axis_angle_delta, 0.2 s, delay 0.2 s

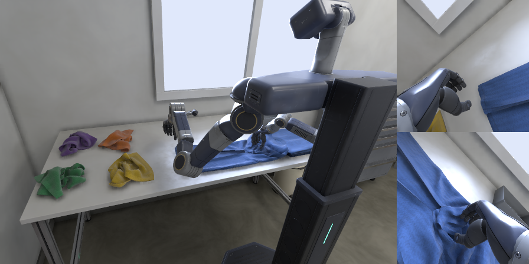R 438 -138 846, 1 0 -100, 98 20 1, 38, tips 15 20 124, 21 73 125, 4 73 126, -13 74 122, -28 76 109. L 571 335 910, 3 0 -100, -100 0 -3, 35, tips 15 -22 124, 21 -71 125, 4 -72 126, -12 -72 122, -28 -74 109. Base. Camera -480 598 1491, 83 -32 -46, -34 -94 4

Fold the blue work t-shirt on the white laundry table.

right position: 0.0 -0.1 -1.4; rotation: -0.42 0.28 0.86 0.2; thumb: 0.0 0.0 0.0; index: 0.0 0.0 0.0; middle: 0.0 0.0 0.0; ring: 0.0 0.0 0.0; little: 0.0 0.0 0.0
left position: 0.0 0.0 0.0; gripper: 3.4; thumb: 0.0 0.0 0.0; index: 0.0 0.0 0.0; middle: 0.0 0.0 0.0; ring: 0.0 0.0 0.0; little: 0.0 0.0 0.0
base: 0.0 0.0 0.0
